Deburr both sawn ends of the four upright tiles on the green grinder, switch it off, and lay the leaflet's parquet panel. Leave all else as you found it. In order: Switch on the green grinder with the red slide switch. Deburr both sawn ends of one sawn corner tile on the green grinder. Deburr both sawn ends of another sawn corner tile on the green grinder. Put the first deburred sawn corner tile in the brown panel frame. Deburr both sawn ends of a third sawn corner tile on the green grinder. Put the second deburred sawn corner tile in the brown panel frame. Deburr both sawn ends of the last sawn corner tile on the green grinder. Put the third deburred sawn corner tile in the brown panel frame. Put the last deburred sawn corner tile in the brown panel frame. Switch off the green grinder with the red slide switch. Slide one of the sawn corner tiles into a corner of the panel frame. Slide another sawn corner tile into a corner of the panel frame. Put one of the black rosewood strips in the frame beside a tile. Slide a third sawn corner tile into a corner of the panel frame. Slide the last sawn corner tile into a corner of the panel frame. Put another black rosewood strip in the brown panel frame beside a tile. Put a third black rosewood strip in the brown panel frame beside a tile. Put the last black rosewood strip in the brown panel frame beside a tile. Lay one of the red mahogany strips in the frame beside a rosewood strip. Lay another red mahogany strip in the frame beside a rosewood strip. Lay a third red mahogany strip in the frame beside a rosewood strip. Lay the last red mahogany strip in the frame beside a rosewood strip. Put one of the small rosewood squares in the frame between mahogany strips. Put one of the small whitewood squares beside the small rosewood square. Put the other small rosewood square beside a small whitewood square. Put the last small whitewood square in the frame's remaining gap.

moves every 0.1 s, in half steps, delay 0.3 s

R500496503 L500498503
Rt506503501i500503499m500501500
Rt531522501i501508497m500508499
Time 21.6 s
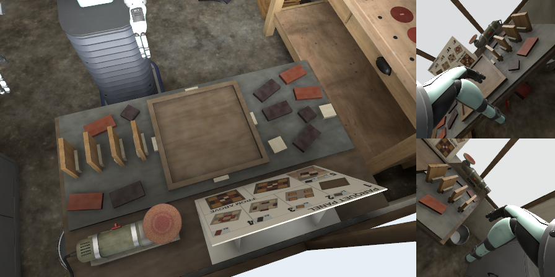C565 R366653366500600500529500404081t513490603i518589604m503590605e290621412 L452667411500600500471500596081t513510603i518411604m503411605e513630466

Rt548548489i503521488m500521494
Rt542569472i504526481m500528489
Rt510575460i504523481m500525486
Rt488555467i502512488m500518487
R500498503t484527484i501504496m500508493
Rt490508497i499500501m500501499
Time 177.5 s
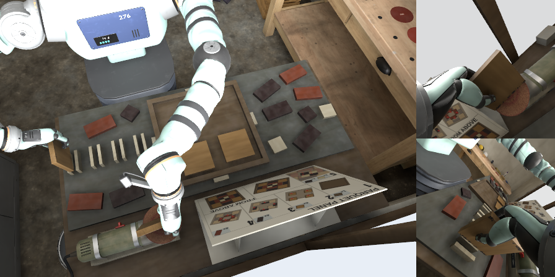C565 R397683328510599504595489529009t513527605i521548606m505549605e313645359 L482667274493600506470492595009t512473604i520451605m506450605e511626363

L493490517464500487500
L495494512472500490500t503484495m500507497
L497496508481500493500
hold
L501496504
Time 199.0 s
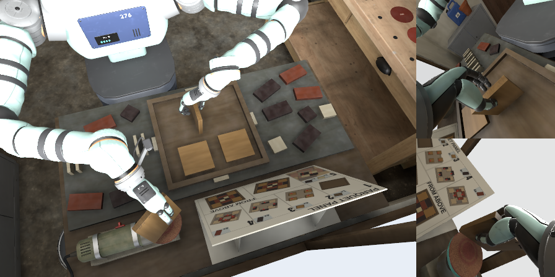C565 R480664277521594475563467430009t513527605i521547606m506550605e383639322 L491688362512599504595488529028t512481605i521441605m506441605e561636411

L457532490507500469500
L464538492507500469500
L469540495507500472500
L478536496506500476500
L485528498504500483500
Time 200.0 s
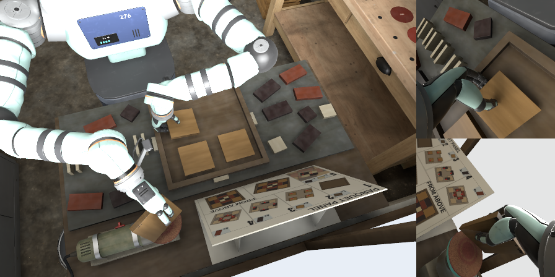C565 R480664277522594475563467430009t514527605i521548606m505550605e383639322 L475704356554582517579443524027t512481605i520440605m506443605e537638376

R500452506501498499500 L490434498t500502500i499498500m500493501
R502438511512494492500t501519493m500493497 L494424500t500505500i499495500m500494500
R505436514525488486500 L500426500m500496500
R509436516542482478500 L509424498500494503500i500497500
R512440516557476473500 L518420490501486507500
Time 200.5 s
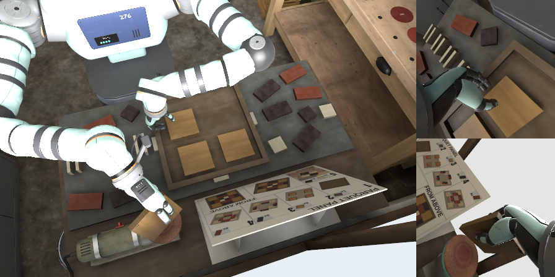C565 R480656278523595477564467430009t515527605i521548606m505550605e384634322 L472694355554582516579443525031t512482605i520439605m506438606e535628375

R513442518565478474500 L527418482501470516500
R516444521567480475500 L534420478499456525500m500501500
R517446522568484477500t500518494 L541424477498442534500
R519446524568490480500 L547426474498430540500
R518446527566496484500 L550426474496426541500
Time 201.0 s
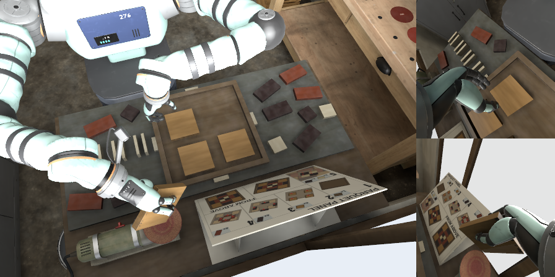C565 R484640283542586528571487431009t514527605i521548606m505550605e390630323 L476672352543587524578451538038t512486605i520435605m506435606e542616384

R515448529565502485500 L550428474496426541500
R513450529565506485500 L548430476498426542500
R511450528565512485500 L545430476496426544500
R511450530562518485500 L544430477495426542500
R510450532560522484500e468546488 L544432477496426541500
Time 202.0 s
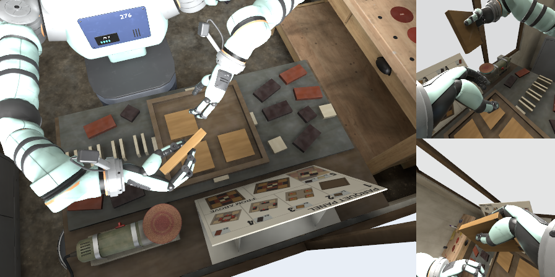C565 R494610298570492571566543439009t513527605i521548606m505550605e393637323 L499634337438578501489490599038t512486605i520435605m506436606e560611426

R498494504507504496500 L537434478498430540500
L534434475498440534500
L530434471497454524500
R497496503 L515442460498472515500
L500458452498486507500
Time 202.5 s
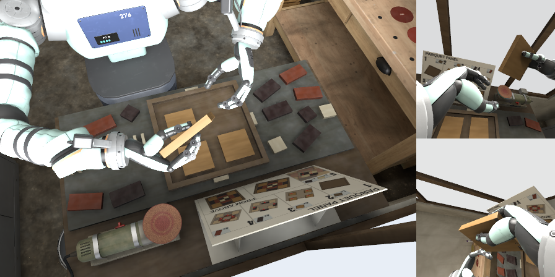C565 R496604302577472557562549439009t513527605i521548606m505550605e388639323 L510615330428550452435477572038t512486605i520435605m506436606e559606432

L488480460
L480498475
hold
L493498501
hold
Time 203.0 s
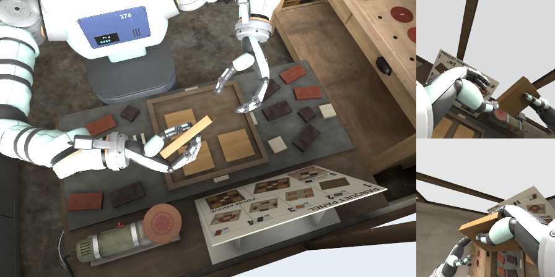C565 R496604301577472557562549439009t513527605i521548606m505550605e388639323 L513605319434543438425470559038t512486605i520435605m506436606e557604422

hold
hold
hold
hold
hold
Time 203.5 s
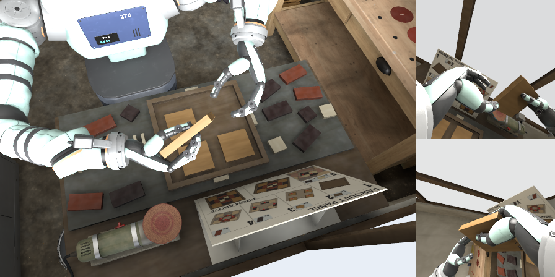C565 R496604302577472557562549439009t513527605i521548606m505550605e388639323 L511605318434542438425471560038t512486605i520435605m506436606e557604421

hold
Rt502519493i498491497m500492496 L492500497503502500500
L485504489503504500500
L473510479504508502500
L463516471506510500500e487496461
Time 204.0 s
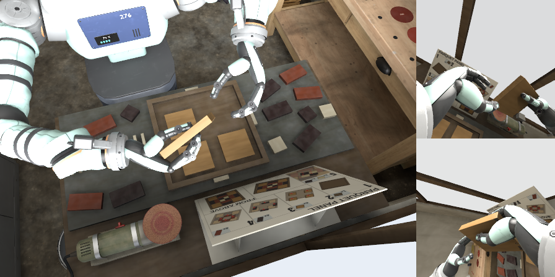C565 R496604302577472557562549439009t513527605i521548606m505550605e388639323 L511605318434543438425470560038t512486605i520435605m506436606e557603420

L454520469
L451520472t500497500i500503500m500503500
L455518476t500495500i500505500m500506500
L461516481t500495500i500505500
L474510489t500495500i500505500m500506500
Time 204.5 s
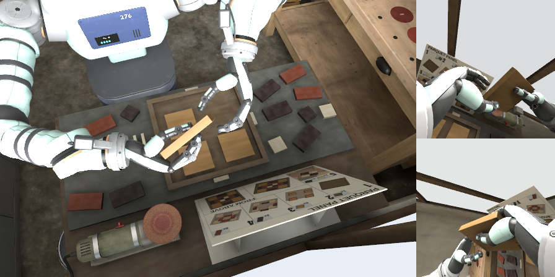C565 R496604301577472557562549439009t513528605i521548606m506550605e388639323 L503610311430545444429468563038t512486605i520435605m506436606e553603411

L488504495t500495500i500505500m500506500
Lt500495500i500505500m500506500
Lt500495500i500505500m500506500
Lt500495500i500505500m500506500
Lt500495500i500505500m500506500
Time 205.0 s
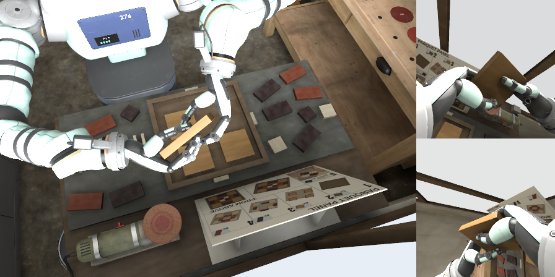C565 R496604301577472557562549439009t513528605i521548606m506550605e388639323 L496614306430545444429468563022t512479605i520443605m506445606e551603406

Lt500495500i500505500m500506500
R497496503 Lt500500499i500505500m500501499
Li500506500
Lt500494498i500502499m500505498
Lt501486497i499503498m499508498
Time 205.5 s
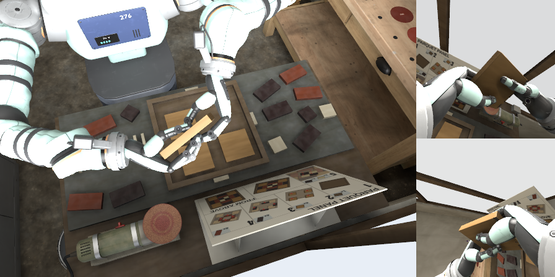C565 R496604302577472557562549439009t513528605i521548606m506550605e388639323 L496614306430545444429468563012t513475605i520450606m506451607e551603406

Lt502481495i498506497m499509497
Rt503519493m499491496 Lt502480494i498507497m499510496
Lm499510495
Rt503516494i498492497m499492496 Li499508497
Rt501507498i499496499m500497499
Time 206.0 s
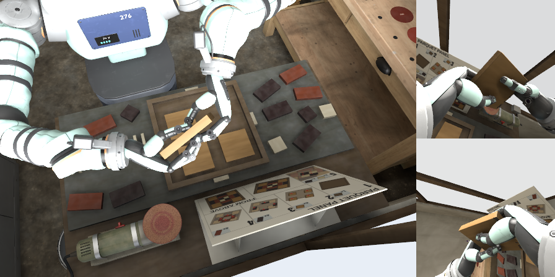C565 R496604302577472557562549439009t513528605i521548606m506550605e388639323 L496614306430545444429468563009t513474605i520452605m505452606e551603406

Rt500499500i500501500m501500500
Ri500501500m500501500
Rt500498500i500502500m500502500
Rt500498500i500502500m500502500
Rt500496500i500505500m500504500
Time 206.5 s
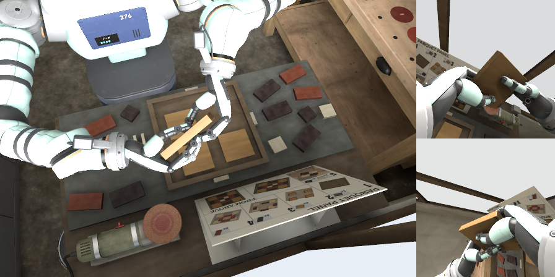C565 R496604301577472557562549439012t513526605i521549606m506552606e388639323 L496614306430545444429468563009t513474605i520452605m505452606e551603406

Rt500492500i499511499m500509500
Rt500490500i499512499m500511500
Rm500507499
Rt500496500m500503500
hold
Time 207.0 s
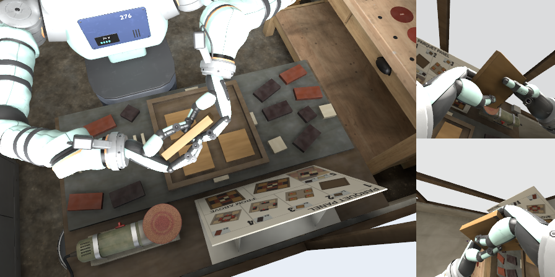C565 R496604302577472557562549439025t513520605i521558606m506559606e388639323 L496614306430545444429468563009t513474605i520452605m505452606e551603406

hold
hold
R496498501
R485502495
R470506484
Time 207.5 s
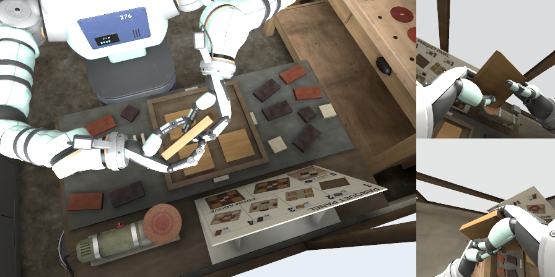C565 R496604301577472557562549439037t513515605i520564605m506564606e388639323 L496614306430545444429468563009t513474605i520452605m505452606e551603406

R452512470
R436520458
R426524453
R424528458
R424536472496494504500 L495502497502502496500
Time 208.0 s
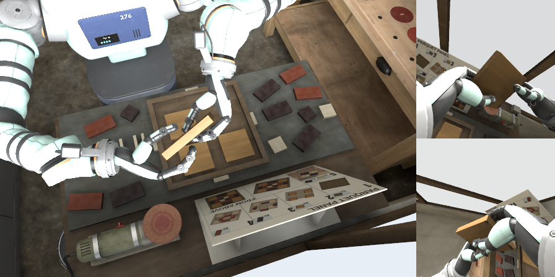C565 R490606297578472557562549439037t513515605i520564605m506564606e385641322 L496614307430545444429468563009t513474605i520452605m505452606e551603406

R426546489491488511500 L492510491502506487500
R429552499483480520500 L484526476504514472500
R433552509473474527500 L477544462508522455500
R435554515464472532500 L470556452509528444500t501482494
R435554518458476535500 L468560446509530438500
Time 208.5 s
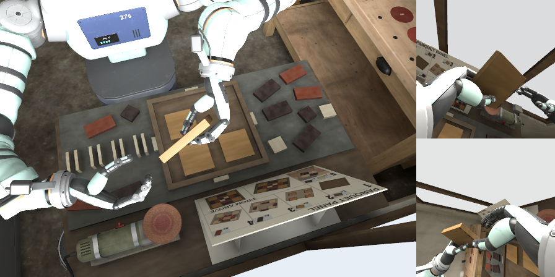C565 R468618288576479562563550440037t513515605i520564605m506564606e371648323 L495616305432550447429472565009t513474605i520452605m505452606e549603402

R434552519454482536500 L466562444509530435500
R434552522450488537500 L465564448509530435500
R435552523448494538500 L465566448513530437500
R435554523447502540500 L468566446515530439500
R436554525445510541500 L472570447521530449500
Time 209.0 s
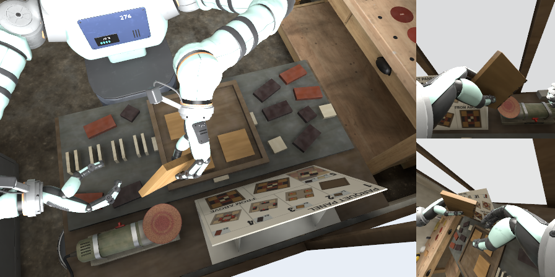C565 R450635292561526575560546435037t513515605i520564605m506564606e360644325 L488634291459586470442501582009t513474605i520452605m505452606e535606382

R438552526442514544500 L479578452528526459500
R439552525444520548500 L489574461530518479500
R440556526445528552500 L499566472527508497500
R446554530446534554500 L504546483522502504500
R450550528449536554500 L505524493515500505500
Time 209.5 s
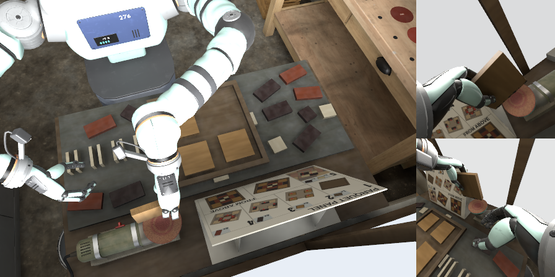C565 R433651296547574547542528414037t513515605i520564605m506564606e343641331 L482653278496600494467505594009t513474605i520452605m505452606e515613367

R462538521461530543500 L503506500508500503500
R477524513474522531500
R488512508488512519500 L500498503
hold
hold
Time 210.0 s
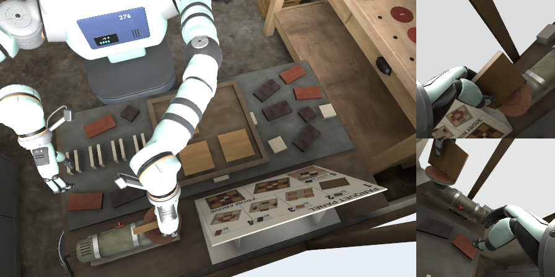C565 R417666300512599495508494400037t513515605i520564605m506564606e336633335 L482664273496599514471486595009t513474605i520452605m505453606e500623361

hold
hold
hold
R504496502 L504496507
R505494503 L505496509
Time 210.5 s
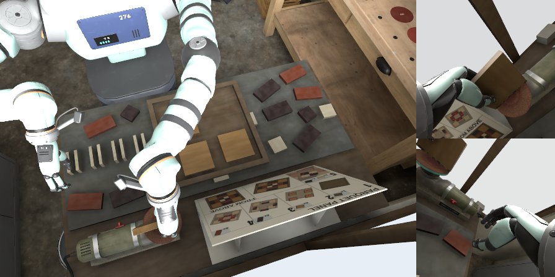C565 R415668301503599490504489401037t513515605i520564605m506564606e338633334 L481665273496599513471486595009t513474605i520452605m505453606e499623361

R505494503
hold
L501496507
hold
hold
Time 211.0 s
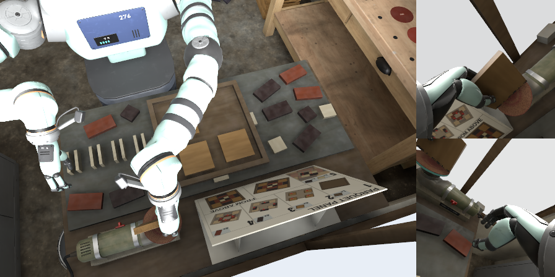C565 R416668301503599490504490401037t513515605i520564605m506564606e339633333 L482664273496599513471486595009t513474605i520452605m505453606e501623361

Rt511506500i500508500m500503500
Rt532520495i501524497m500514503
Rt543538482i502543487m499540497
Rt533552469i502544480m498554486
Rt505555462i501528482m498542483
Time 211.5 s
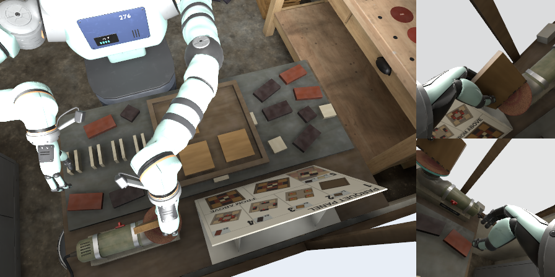C565 R416668301503599490504490401037t519517605i520569606m506566606e339633333 L482664274496599513471486595009t513474605i520452605m505453606e501622361

Rt490538472i500514488
Rt488518488m500508493 Lt500482494i498509497m500509496
Rt494503499i497496504m500499501
Rt497490507i492470520m499473513
Rt491478511i492443523m500430506
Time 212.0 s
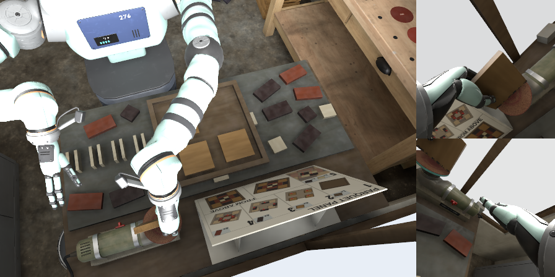C565 R416668301503599490504490401024t553583564i522618585m504622592e339633333 L482664274496599513471486595009t513474605i520452605m505453606e501622361

Rt482468508i495433513m501422476
Rt473462497i500448501m502446461
Rt479473495i501476497
Rt487483496i500494499
Rt495494498i500498500m500498494
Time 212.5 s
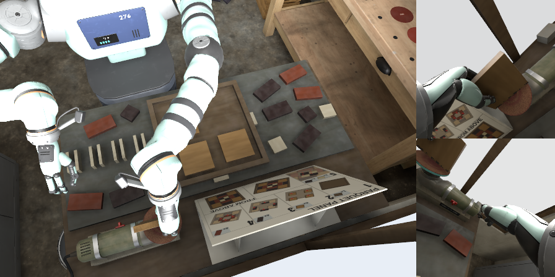C565 R416668301503599490504490401000t536561574i513557608m504546587e339633333 L482664274496599513471486595009t512474605i520452605m506452606e501622361

Rt497497498i500496499m500499495
Ri501497499
hold
hold
L504498504499498501500
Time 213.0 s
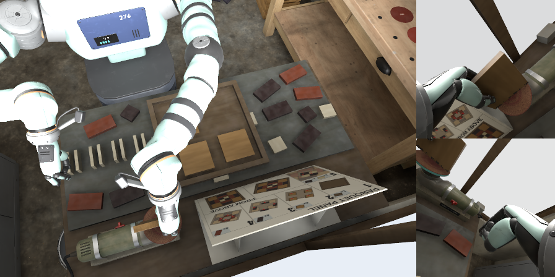C565 R416668301503599490504490401000t519538568i514541605m505536563e339633333 L482664274496599513471486595009t512474605i520452605m506452606e501622361

L505502503498498504500
L505504503
L504502504
L500502506499500501500t502481494
L500502506
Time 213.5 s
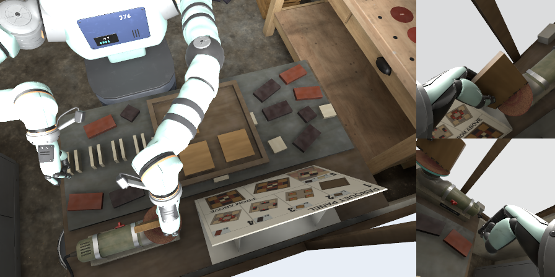C565 R416668301503599490504490401000t518537568i515539604m505536562e339633333 L482665273494599513471486595009t512474605i520452605m506452606e502623361

L503500506
L503500506
L500500506
hold
L500498506
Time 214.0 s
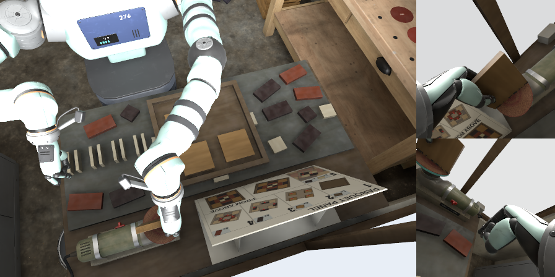C565 R416668301503599490504490401000t518537568i515539604m505536562e339633333 L483667273494599512471486595009t512474605i520452605m506452606e503624361

hold
L503500506
hold
hold
L501500504
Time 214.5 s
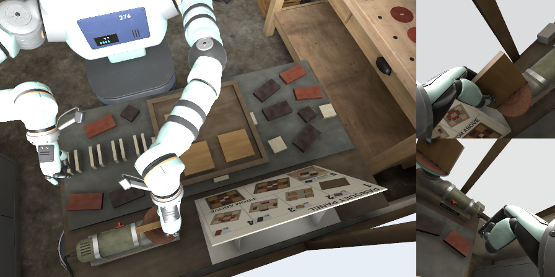C565 R416668301503599490504490401000t518537568i515539604m505536562e339633333 L482667274494599512471486595009t512474605i520452605m506452606e503624361

L501502504
hold
Li498510496m499507497
hold
hold
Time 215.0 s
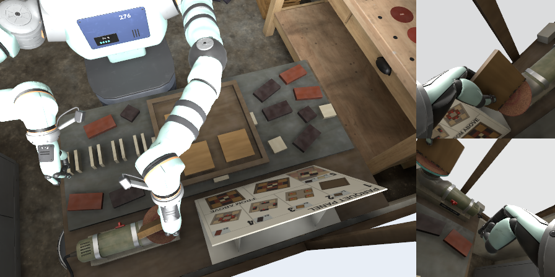C565 R416668301503599490504490401000t518537568i515539604m505536562e339633333 L482667274493599512471486595009t515474605i520451606m506454606e503624361

L501498504t498481493
L501494504497502500500
L500490506488500495500
L500486508475500490500
L499484514467500487500
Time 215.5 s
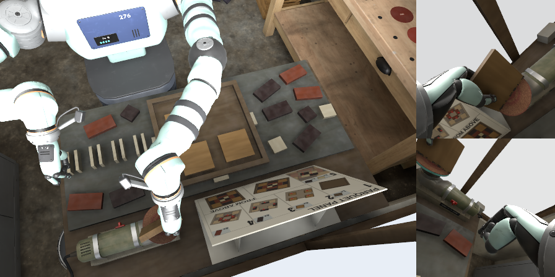C565 R416668301503599490504490401000t518537568i515539604m505536562e339633333 L482667274493599512471486595009t515473605i520451606m506453606e504624362

L498486518464500487500
L493488517464500487500
L494490514467500487500
L497494511475502490500
L498496510483502493500
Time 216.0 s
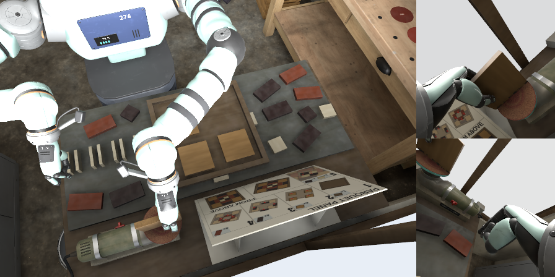C565 R416668301503599490504490401000t518537568i515539604m505536562e339633333 L482665275503599489470511595009t512473605i520452606m506452607e515619366

L501496507492500497500
hold
hold
L500496503
Lt501483494m499510495
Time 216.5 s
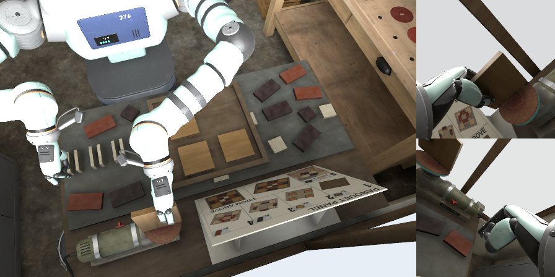C565 R416668301503599490504490401000t518537568i515539604m505536562e339633333 L481664276511594469473533590009t512473605i520452606m506452607e519618368

hold
hold
hold
L500502503497500500500
L500508503496498498500
